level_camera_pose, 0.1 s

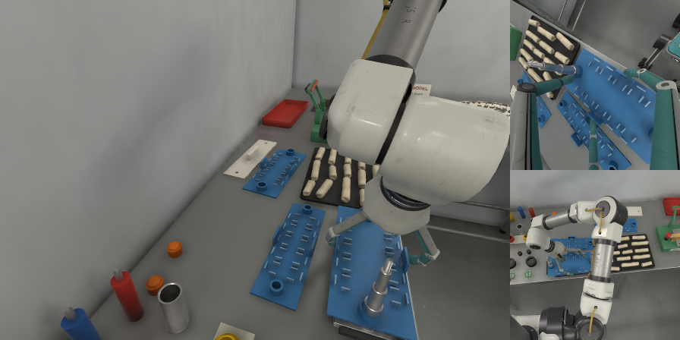R 209 351 350, 17 85 50, -27 53 -80, 119, tips 0 -54 200, 65 32 199, -64 32 199. Base. Camera 414, -1 52 86, 100 2 0
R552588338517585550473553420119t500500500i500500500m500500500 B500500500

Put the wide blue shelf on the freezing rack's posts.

R552589338517585550473553420104i482495501m518495501
